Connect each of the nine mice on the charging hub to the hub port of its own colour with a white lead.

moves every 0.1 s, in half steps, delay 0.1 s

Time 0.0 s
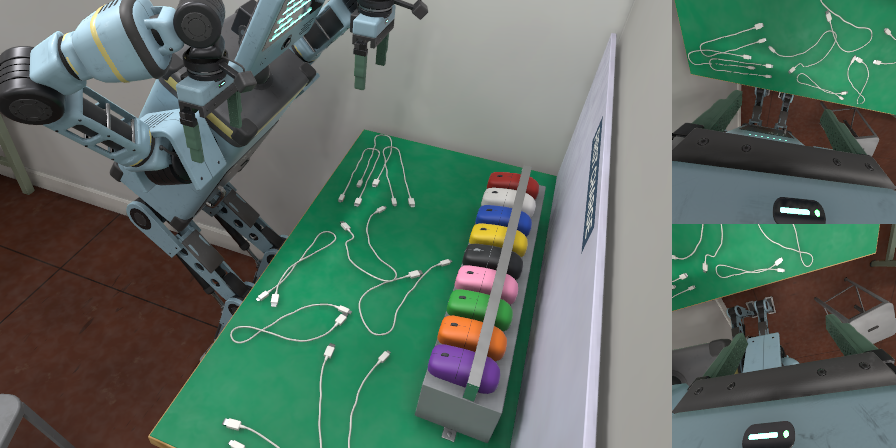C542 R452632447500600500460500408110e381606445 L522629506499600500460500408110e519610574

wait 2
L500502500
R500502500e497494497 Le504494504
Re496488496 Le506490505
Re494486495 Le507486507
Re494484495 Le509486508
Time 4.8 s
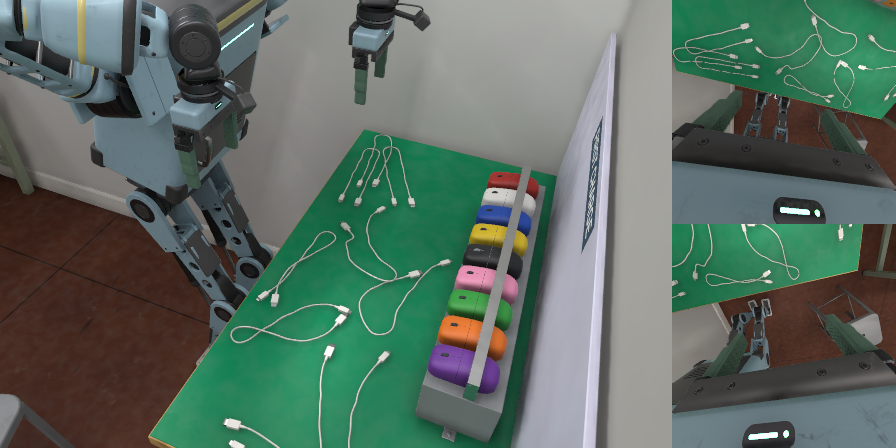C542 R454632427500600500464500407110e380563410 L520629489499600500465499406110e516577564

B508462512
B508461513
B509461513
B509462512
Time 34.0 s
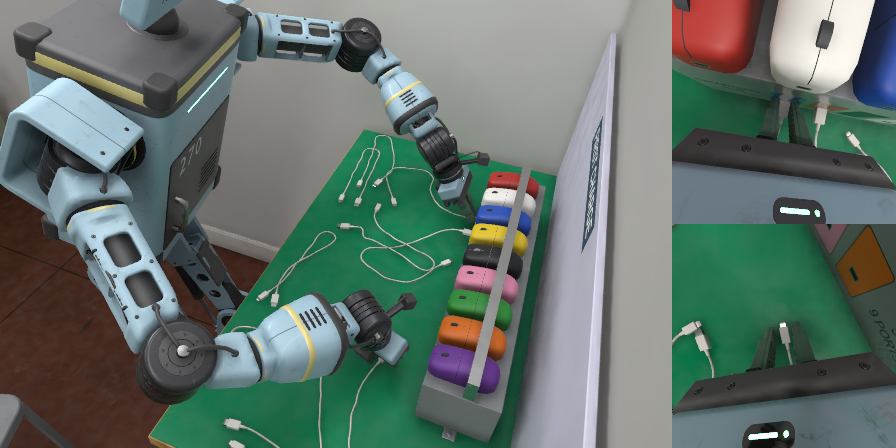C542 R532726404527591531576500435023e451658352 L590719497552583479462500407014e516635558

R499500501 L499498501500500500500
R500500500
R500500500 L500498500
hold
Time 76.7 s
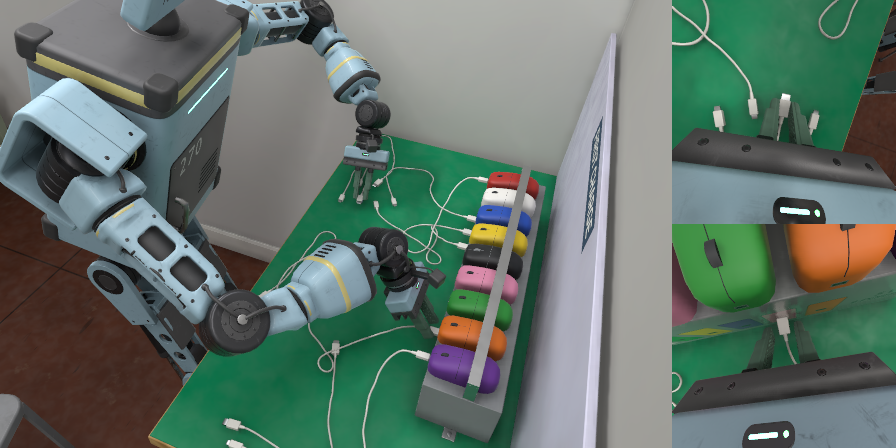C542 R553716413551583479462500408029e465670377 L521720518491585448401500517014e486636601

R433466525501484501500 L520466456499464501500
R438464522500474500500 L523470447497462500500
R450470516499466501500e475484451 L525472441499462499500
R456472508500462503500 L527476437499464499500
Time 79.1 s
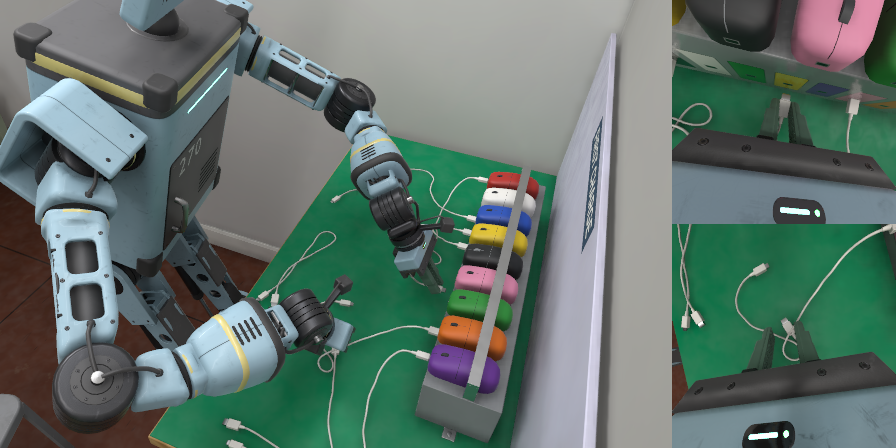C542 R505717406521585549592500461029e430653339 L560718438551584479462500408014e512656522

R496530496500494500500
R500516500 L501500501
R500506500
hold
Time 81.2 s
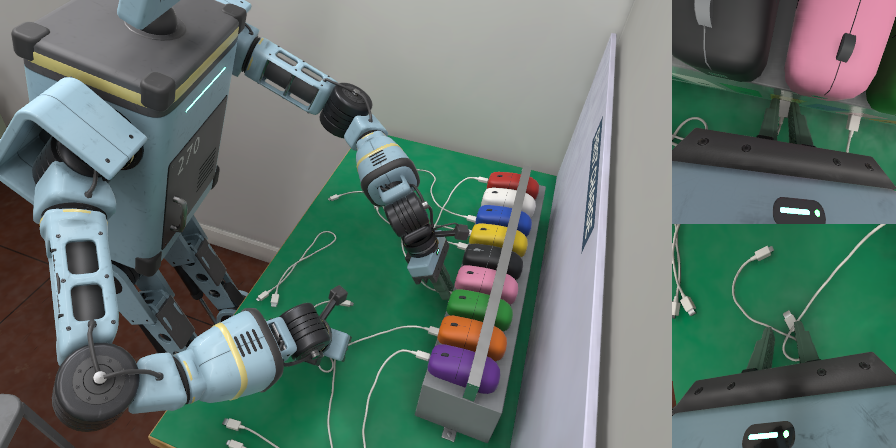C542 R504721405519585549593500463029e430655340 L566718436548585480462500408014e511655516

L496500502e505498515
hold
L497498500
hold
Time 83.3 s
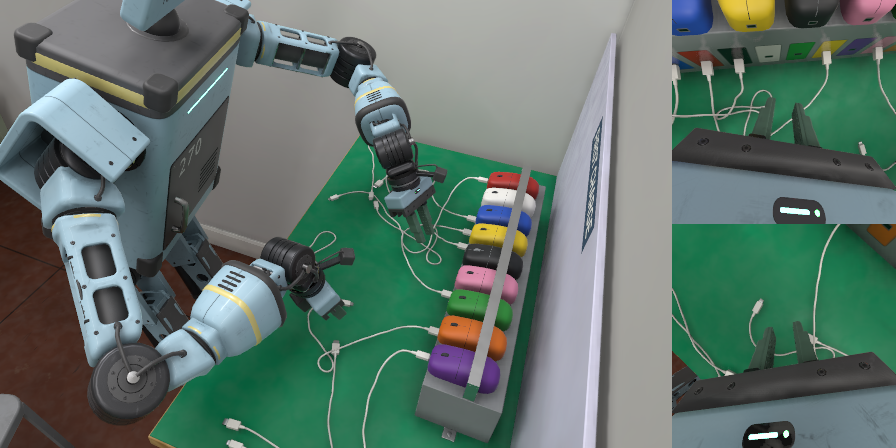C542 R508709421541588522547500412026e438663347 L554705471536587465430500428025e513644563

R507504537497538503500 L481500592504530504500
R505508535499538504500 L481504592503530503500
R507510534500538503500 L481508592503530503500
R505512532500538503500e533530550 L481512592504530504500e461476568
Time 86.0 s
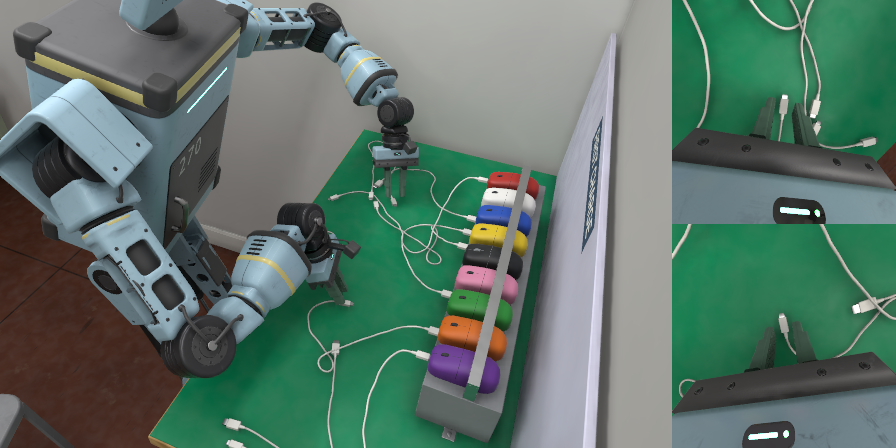C542 R511722436539591492480500402023e451681375 L544722523505591460401500488025e492640595

R504520501
R501516501
R500510500
R501506499
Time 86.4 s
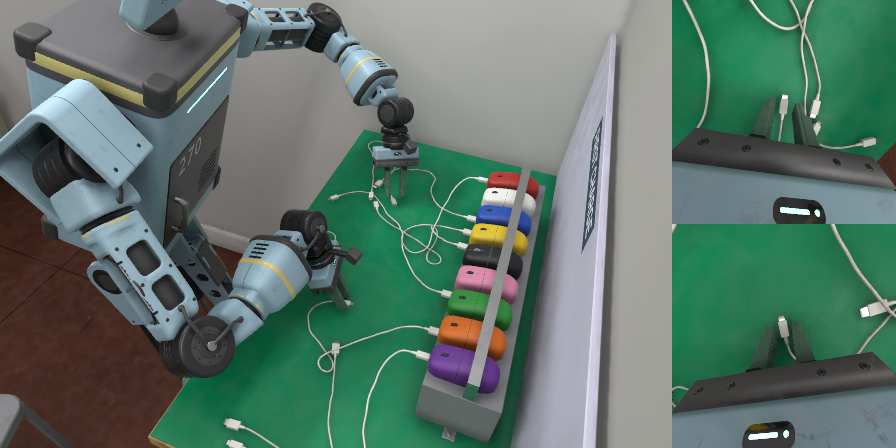C542 R512726436540592492481500402023e450682375 L544722523505591460401500488025e492640595

hold
hold
R501502499500500500477
hold
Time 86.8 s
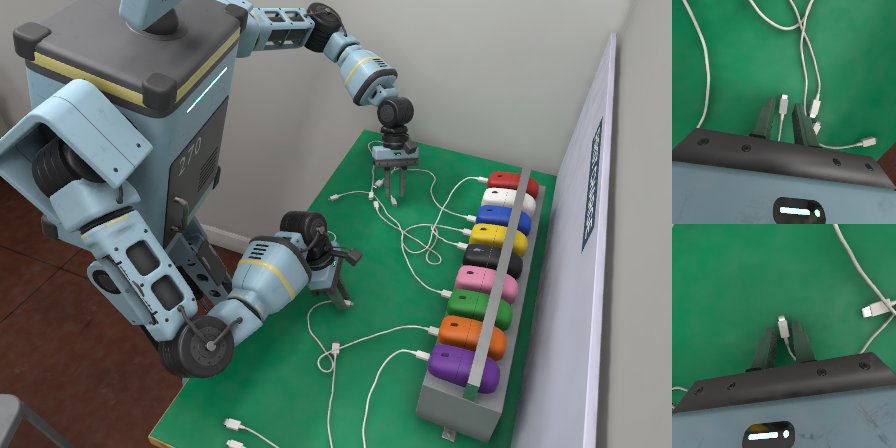C542 R512726436540592493481500402021e450682375 L544722523505591460401500488025e492640595

hold
hold
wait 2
R506488497
R514470494500502500500e517486497
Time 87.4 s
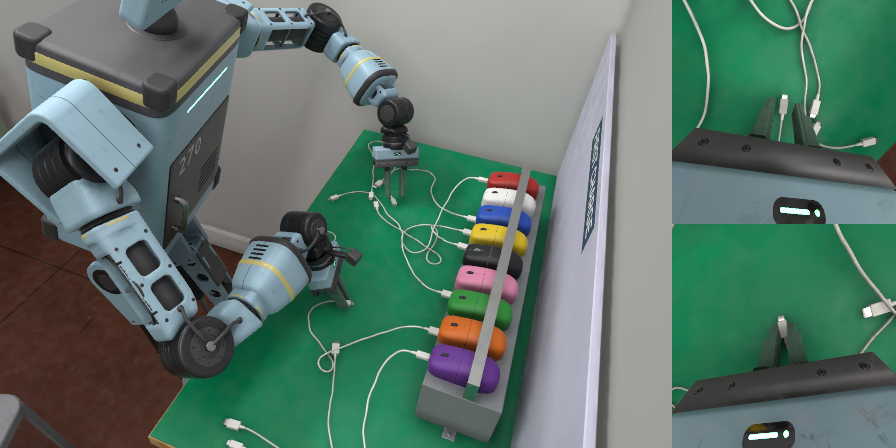C542 R512726436540592492481500402011e450682375 L544722523505591460401500488025e492640595

R538450489500506500500e533478501
R562440484500512500500e543472510
R580436485499514499500e553468520
R589436490499512499500e557462527
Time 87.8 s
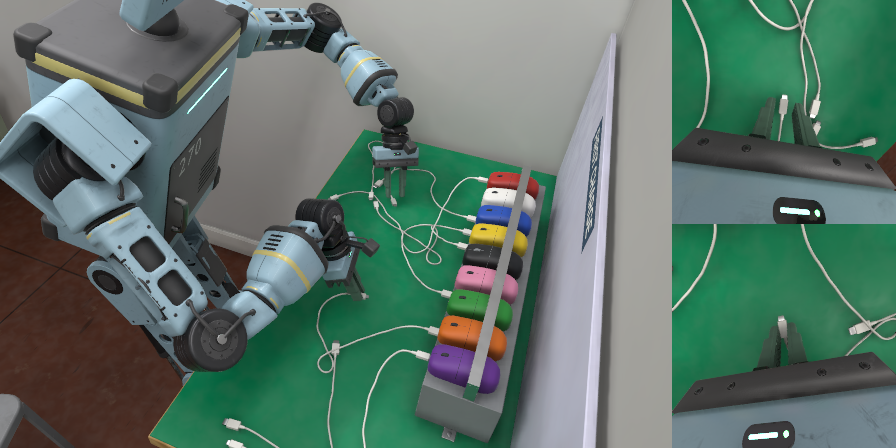C542 R524713433540591489474500403011e459676377 L544722523505591460401500488025e492640595

R590440497500510500500
R592436502500510497500
R591442506500512497500
R591448509499512499500
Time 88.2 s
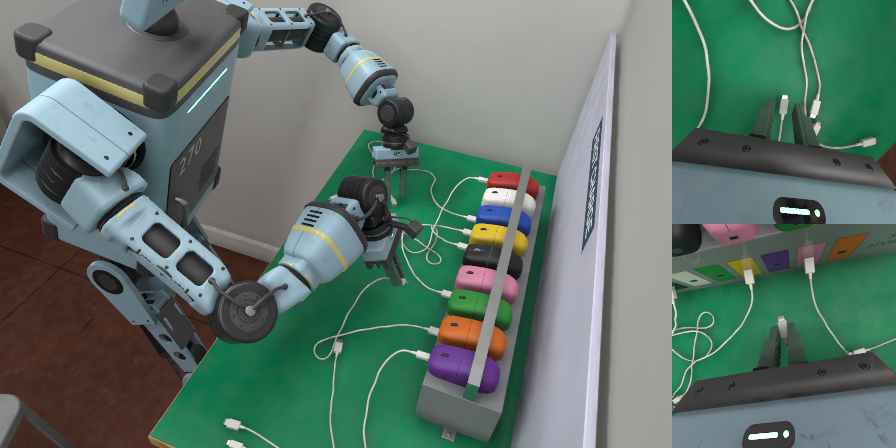C542 R544701433539591486466500406011e471667386 L544722523505591460401500488025e492640595

R584466510499508499500
R571486506500506497500
R548506501
R524514498
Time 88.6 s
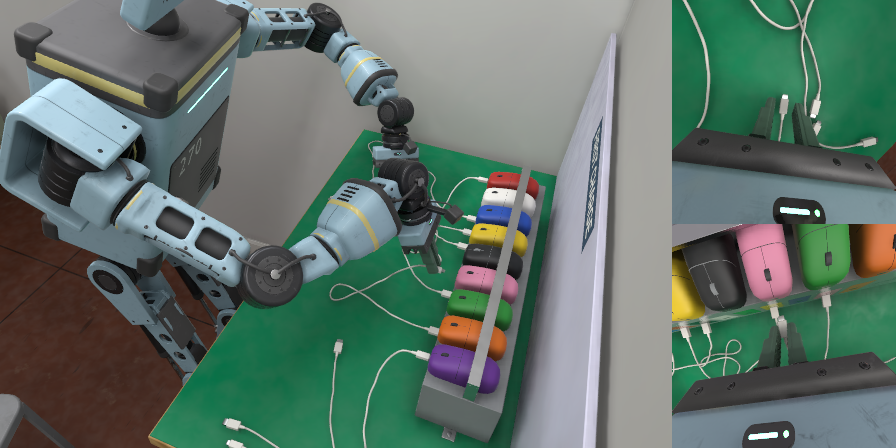C542 R559696435539591484461500408011e479660396 L544722523505591460401500488025e492640595

R508512497
hold
hold
hold
R507500496 L499508501500494500500
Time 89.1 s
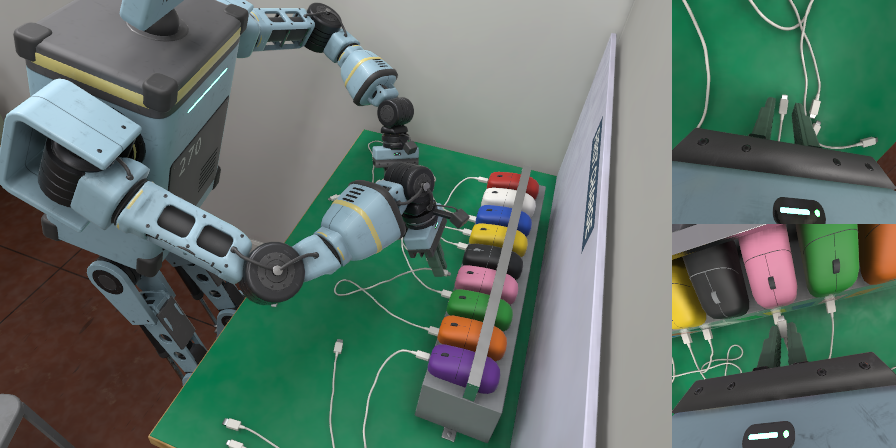C542 R560698435539591484462500408011e479661396 L544722523505591460401500488025e492640595

R515500492 L497516503500486500500
R517500494 L497520503500488500500
R515500495 L497520503500492500500
R515500495 L499516501
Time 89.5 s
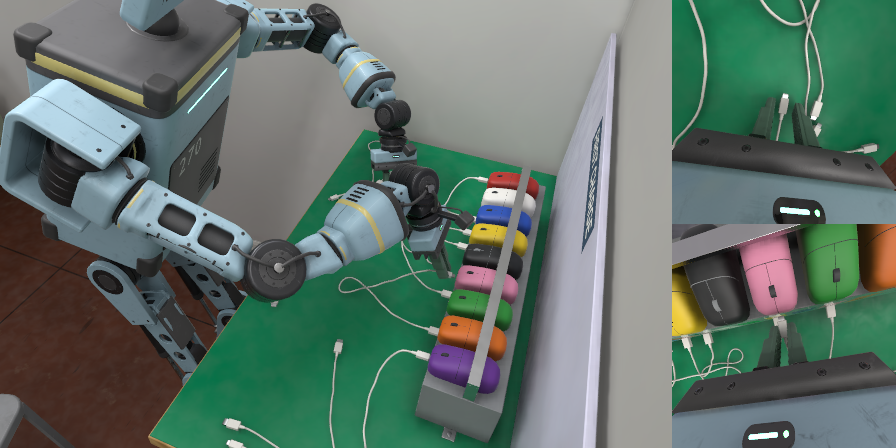C542 R563698434539591484462500408011e480659397 L544725523508591460402500481025e492641595

R514500494 L500512500
R517500491
R521500490 L503504500500500500475
R521500490
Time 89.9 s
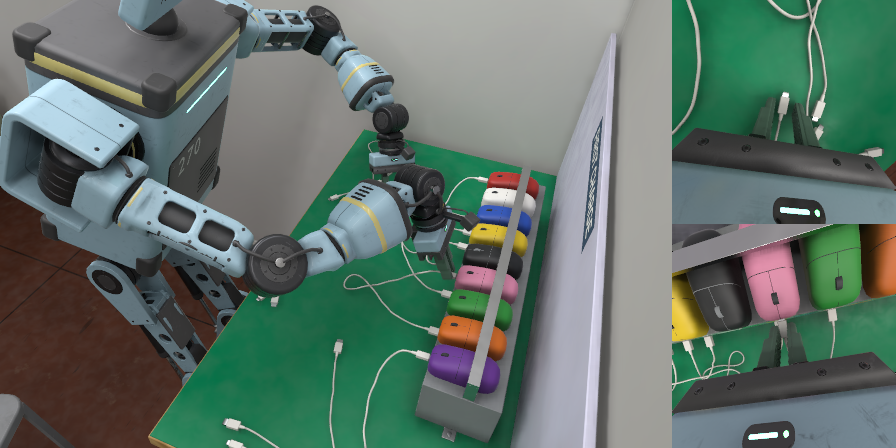C542 R564698433538591484462500408011e481658399 L543727523508591460402500480025e492642595

R525500488
R527500487 L504504498
R524500489e504490496 L504504498
R511500494
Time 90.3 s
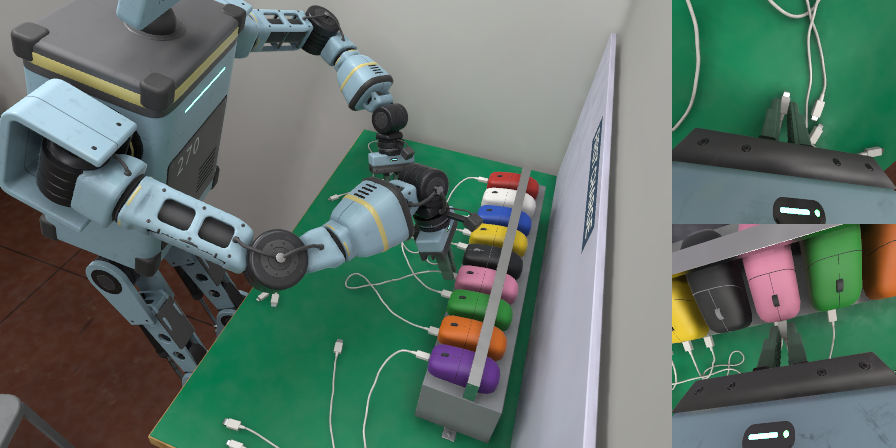C542 R564698433536592485462500408011e481657399 L543727524509591460402500480011e492642595

R497500500
R494500500
R496500502
hold
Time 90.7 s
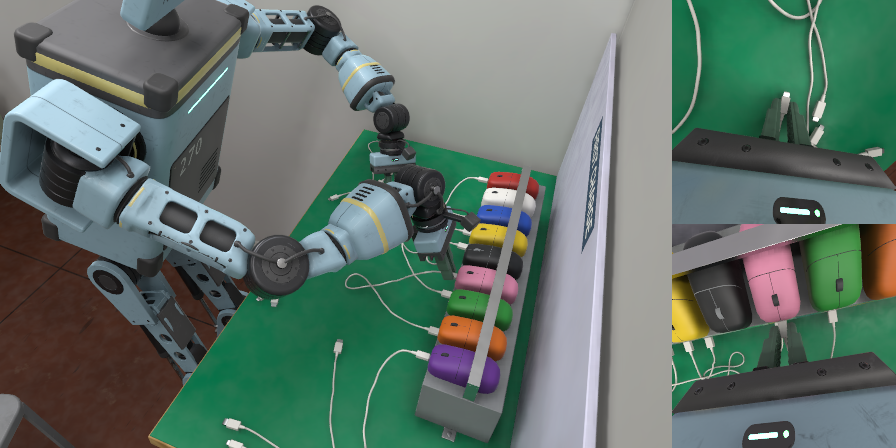C542 R564698433540590484462501408011e481658397 L543727523508591460402500480011e492642595

hold
R500500500500500500500
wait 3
R497500500500500500516 L500490497500498500500
R497498500500500500519 L503472494500494500500
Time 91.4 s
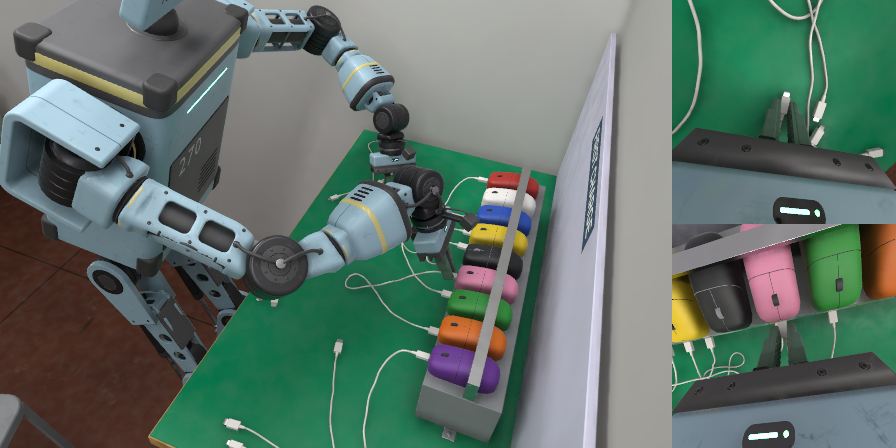C542 R564698433540590484462501408011e480658397 L543727523508591460402500480011e492642595

R490486502500500503500 L511450486500484500500
R485474505500496503500 L518440478500474500500
R478470506500484500500 L523440470500468500500
R475474506499472499500 L527444462499466499500
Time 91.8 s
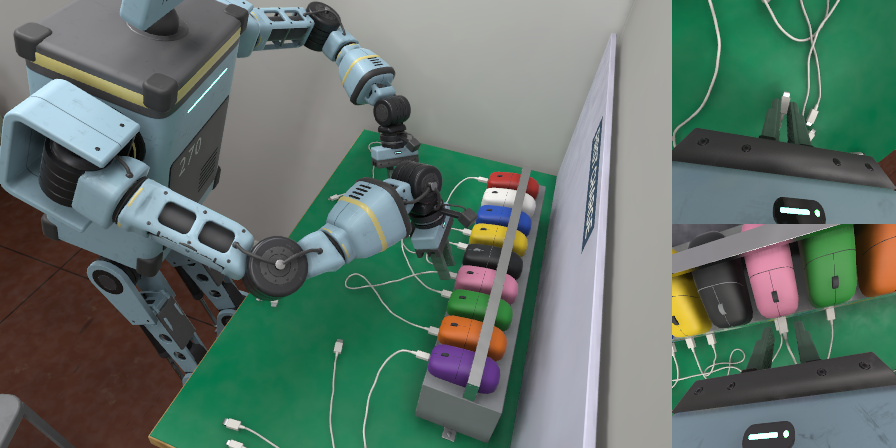C542 R562695434540591485464500407030e480658394 L546717520514591462406500466011e493638595

R473480505499464499500 L534446455499466499500
R473486502500462497500 L538450451499466499500
R472492501501462499500 L540454447499464499500
R470494499501462499500 L541458445499464499500e541492454
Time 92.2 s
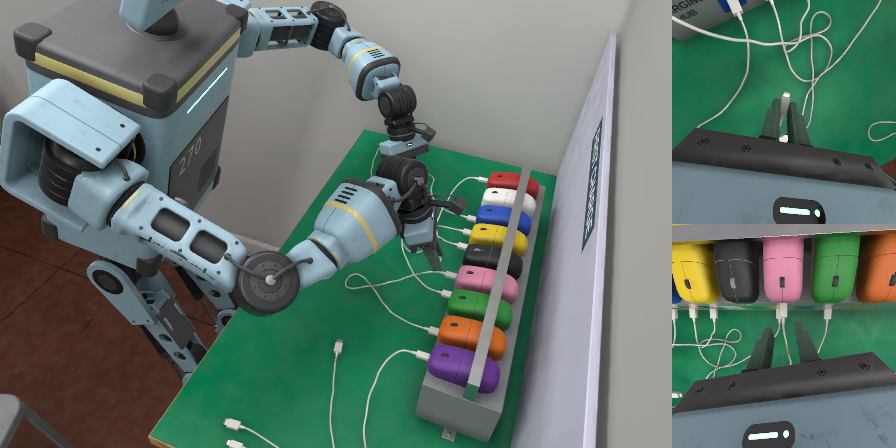C542 R556690435544590495490500401030e476660385 L553706510524591466417500444011e499637589

R469494495500462497500 L544464445500464500500
R466496492500462497500 L544468445500464500500
R463500493501462499500 L545472444499464499500
R460502490501464499500e469498451 L544478445499466499500
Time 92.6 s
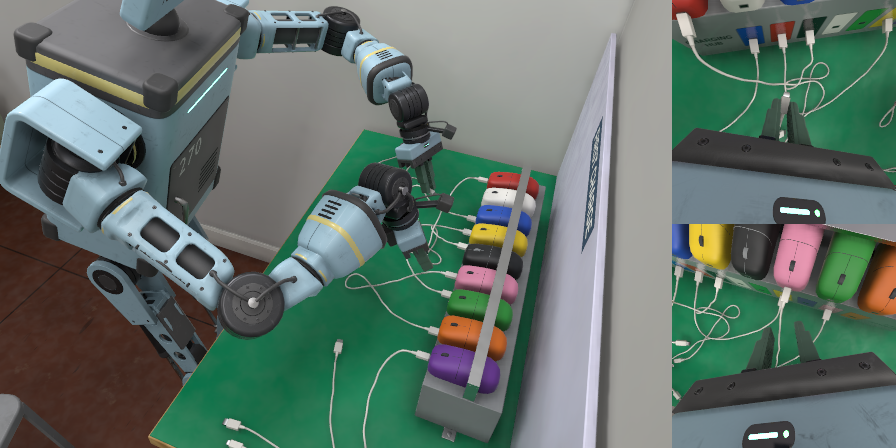C542 R549689434545589508518500402030e470661376 L563698498532591473435500424011e508636577

R459504486501464499500 L544486448499466499500
R458506483501462499500 L544492451499466499500
R457512481501462499500 L543506455500474500500
R457512479501462499500 L540514461500482497500
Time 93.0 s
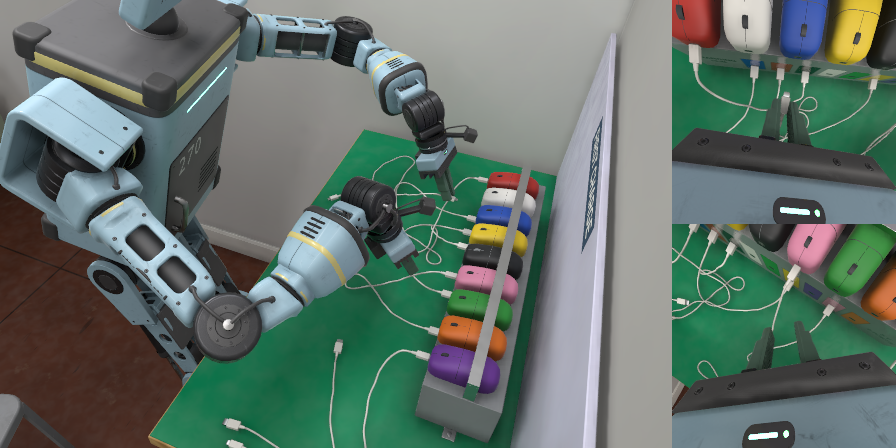C542 R540691430542588521545500411030e462661365 L572696487538591481456500410011e514637562

R454514476501462499500 L529518472
R453518474501462499500 L518516487500498500500
R453520472501464499500 L508510497500500500500
R454522470501464499500
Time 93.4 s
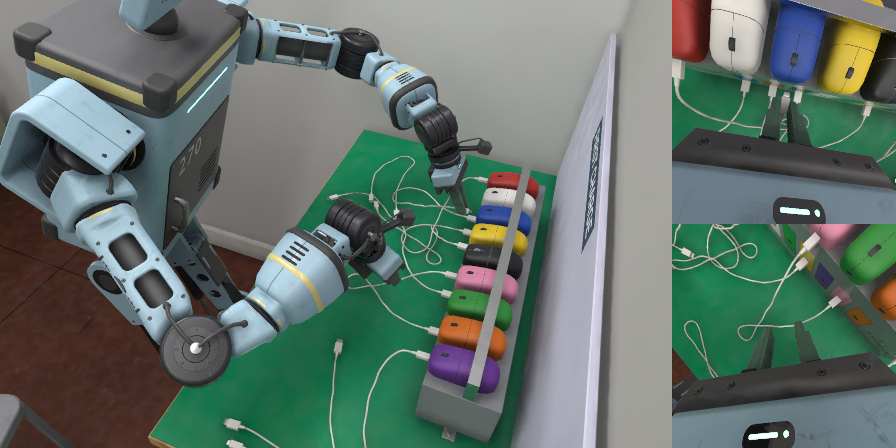C542 R530694425536587533568500427030e453661356 L578699483539591484461500408011e516639556

R454524470501462499500
R455528469503462500500
R457530467503462500500
R458532469503462500500
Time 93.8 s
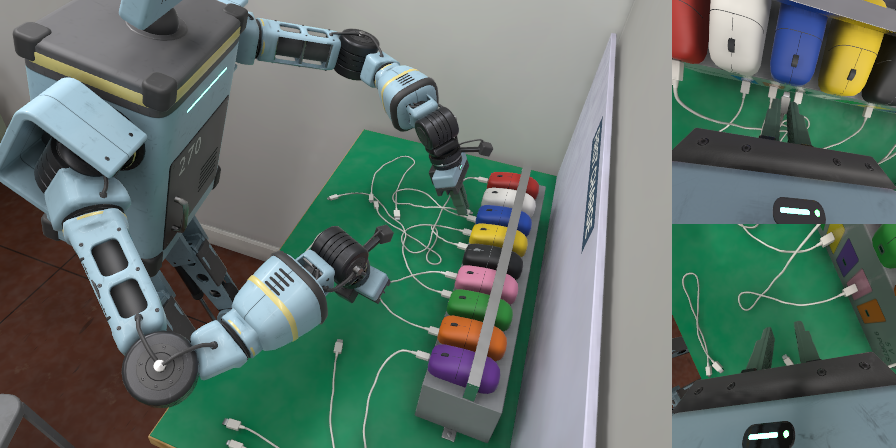C542 R520699418526587543585500448030e443660349 L578700483540590484461500408011e516639556

R461534469501462499500
R462538470501462499500
R464542471503462500500
R464548471503464500500
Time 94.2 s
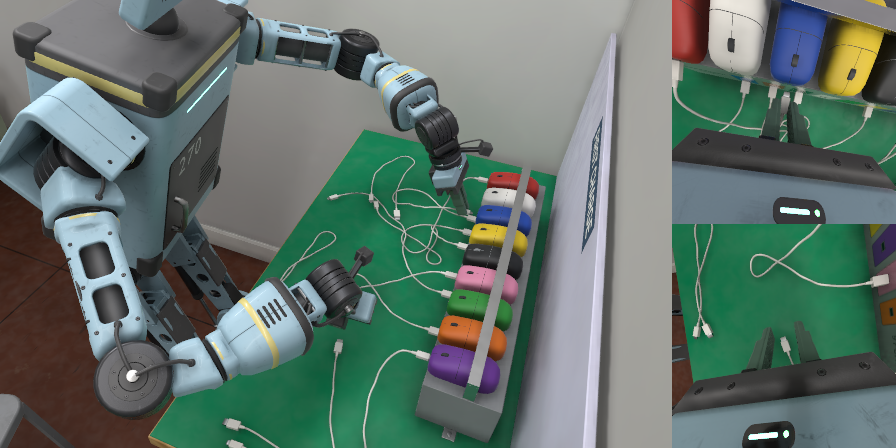C542 R512707412514586550597500474030e437660346 L578700483540590484461500408011e516639556

R471554475501470499500
R478556479500478500500
R487544488500488500500
R494530495
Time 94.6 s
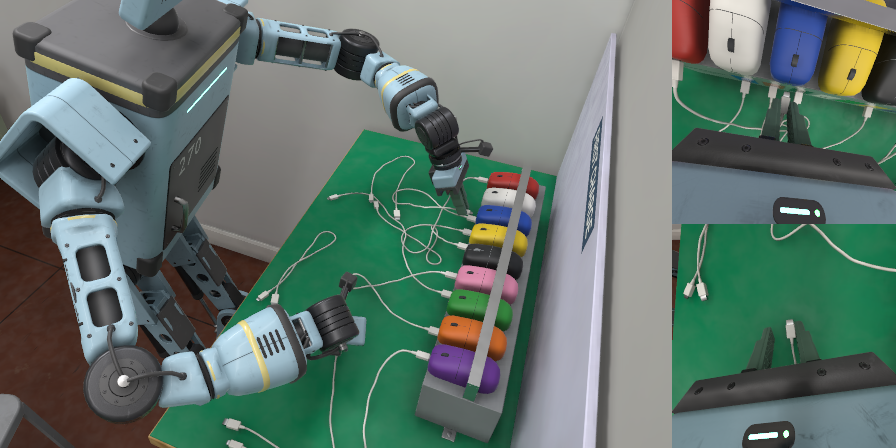C542 R506718407503585553600500493030e435663346 L578700483540590484461500408011e516639556

R499514499
hold
hold
hold
hold
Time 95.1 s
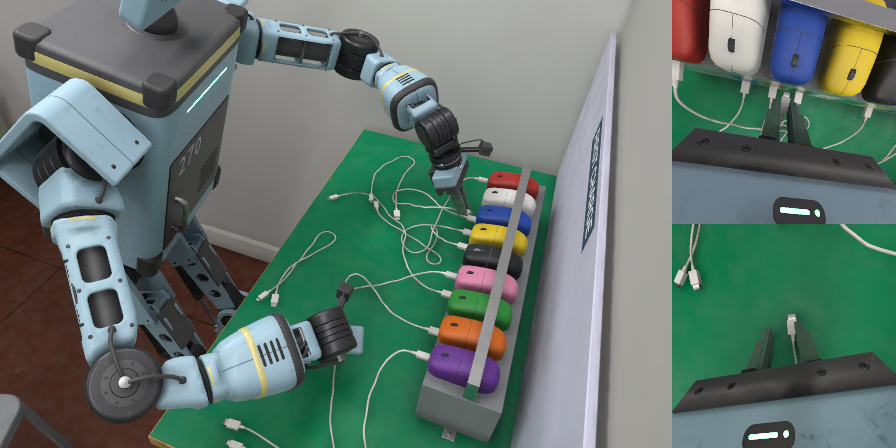C542 R506721407503585553600500494030e434664346 L578700483540590484461500408011e516639556

R503500500
hold
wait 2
R506502503500508500497 L507500496500498500500
R511506503500514500500 L514500494
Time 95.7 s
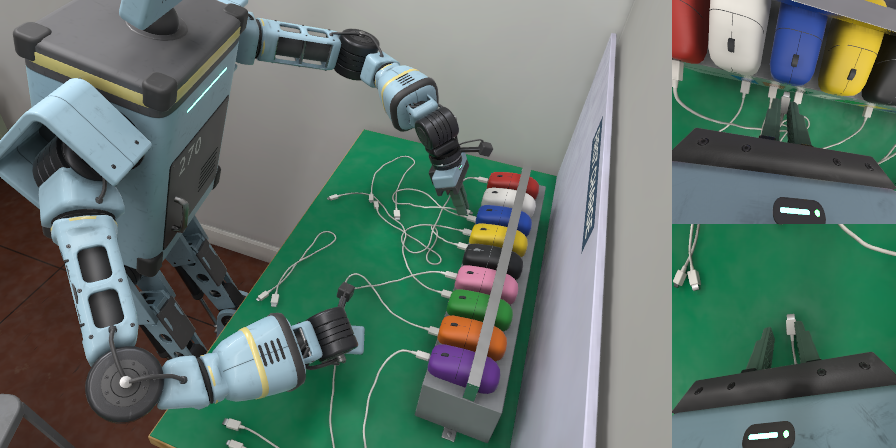C542 R506721407504585552600500493030e434664347 L578700482540590484461500408011e516639555

R513510504500516500500 L515500492
R510514504500516500500 L517498494
R506516503500510500500 L514498494e505492486
R503518500 L517498494
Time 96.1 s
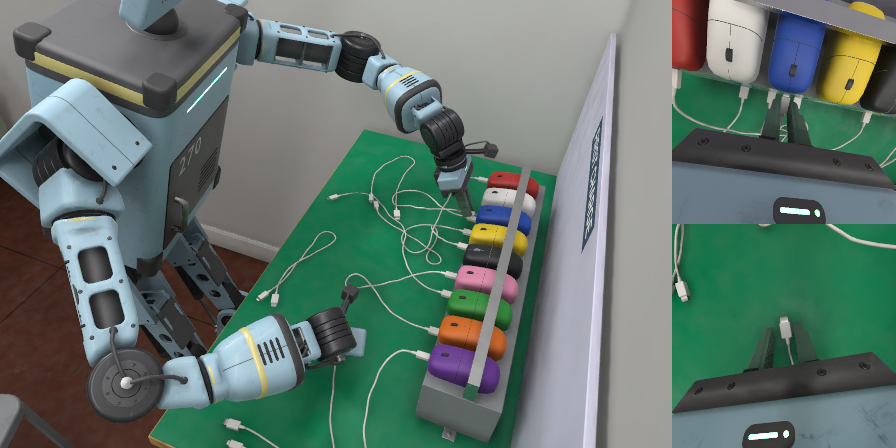C542 R508723407510585552598500482027e434665347 L581700481539591484462500407011e517639552

R503516497 L522498491
R501512499 L527498489
R503508500 L528498488
L528498488
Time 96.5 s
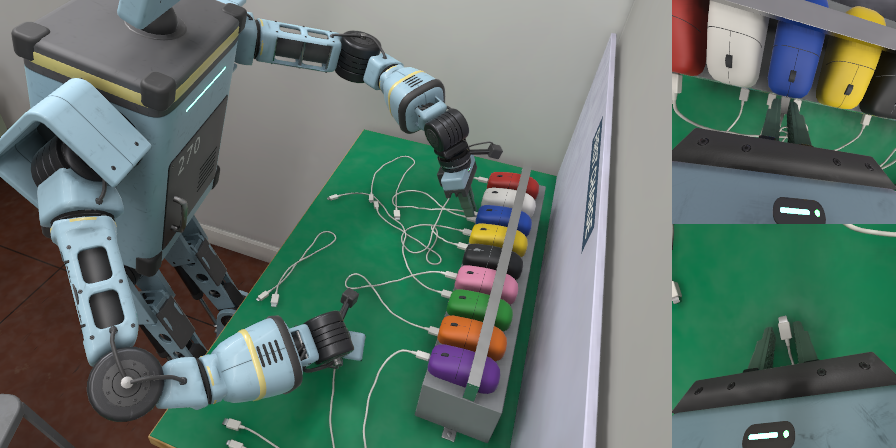C542 R508726408510585552598500482027e434666348 L582700481537592485462501407011e517638550

hold
R506504497501500501473
L528498488
hold
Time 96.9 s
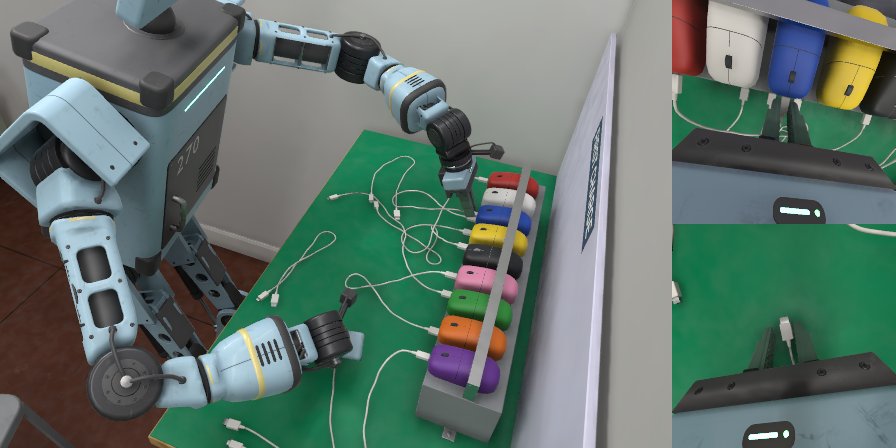C542 R508726408510585552598500482027e434666348 L582700481536592486462501407011e517638549

hold
hold
hold
L527498487
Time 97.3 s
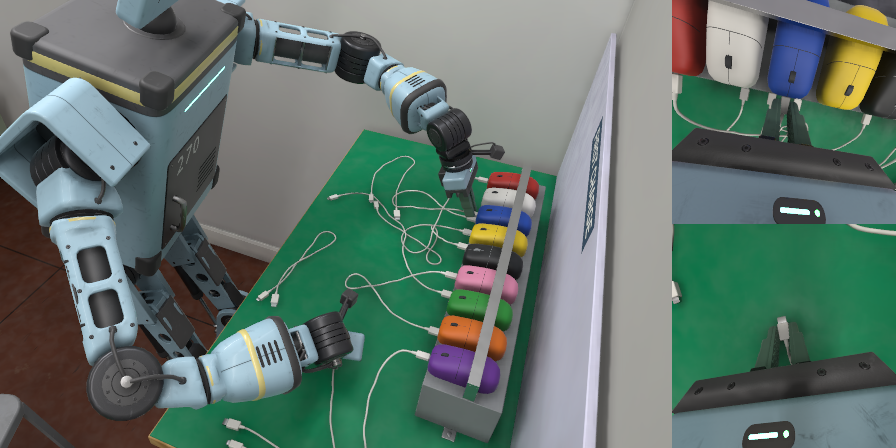C542 R508726408510585552598500482014e434666348 L582700481536592486462501407011e517638549

L513498493
L501498499
L497498500
hold
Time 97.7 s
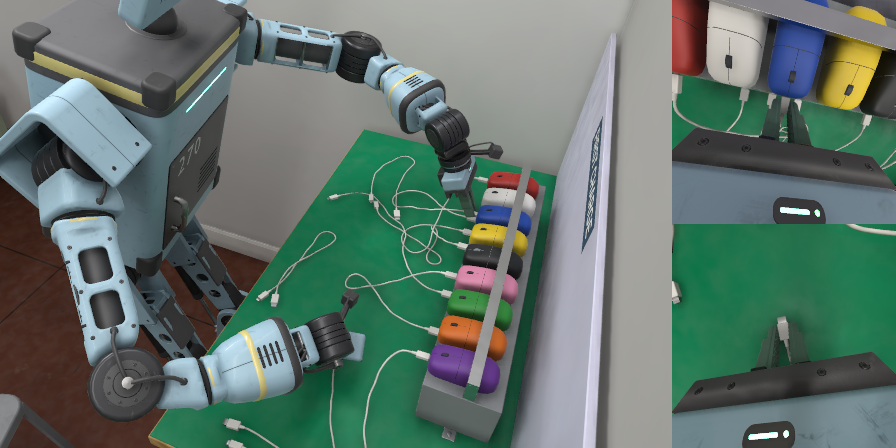C542 R509726407509585552598500482014e434666348 L582700481539591485462501407011e517639552

hold
L500500500500500500500
hold
hold
hold
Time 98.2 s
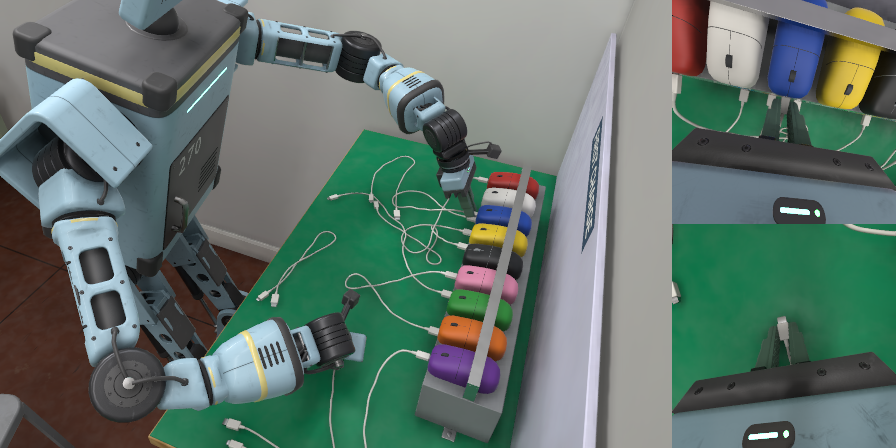C542 R509726407510585552598500482014e434666348 L582700481540590484462500407011e517639552

L500500500
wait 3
R500500500 L500500500500500500516
R500488500500502500500
R500470500500506500500 L499498501500500500508
R499446504500516500500 L492484503
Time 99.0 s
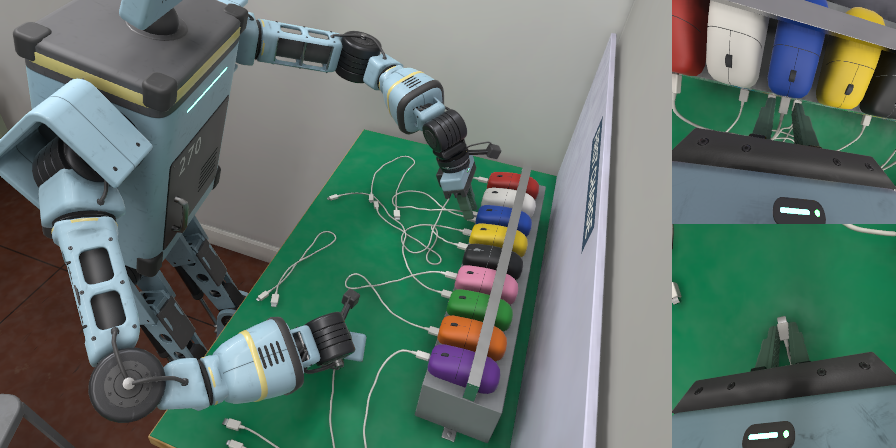C542 R509724407510585552598500480014e433665347 L582700481540590484462500407027e517639552

R496432507500526500500 L483472506500504500500
R497432509500534500500 L473466511500516500500
R502442510500536500500 L465470517500528503500
R506448514500538500500 L462478522500534503500
